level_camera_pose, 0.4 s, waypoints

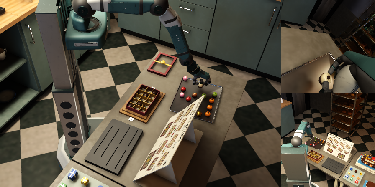R 376 1195 1246, 0 100 0, 100 0 -4, 11, tips 17 28 106, 17 65 108, 6 44 67. Base. Camera 1231, 1 71 70, 100 -2 0
R594799561500600500600500496011t500500500i500500500m500500500 B500500500

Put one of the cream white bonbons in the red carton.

R579788560500600500600500495007t500502499i501498499
